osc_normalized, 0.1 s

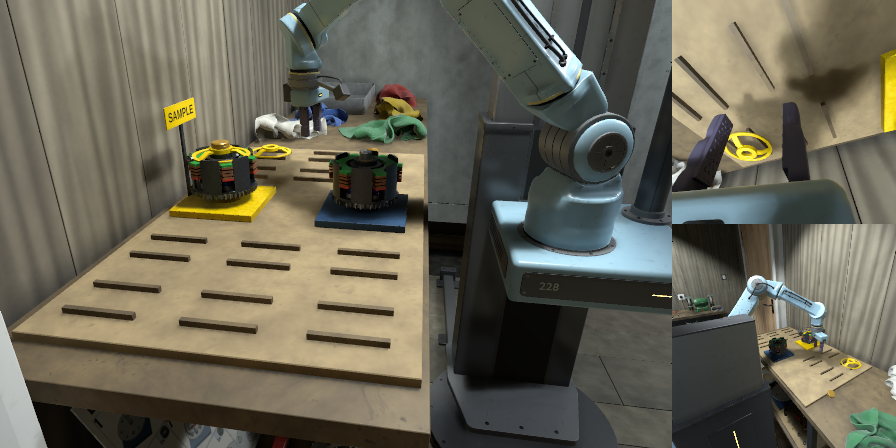R -57 -514 114, 0 1 -100, 98 -22 0, 50. Base. Camera 919 -283 343, -90 -15 -41, -17 99 0

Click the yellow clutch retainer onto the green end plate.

[-0.107, -0.104, -0.027, -0.002, 0.012, 0.048, -0.38, 0.000, 0.000, 0.000]
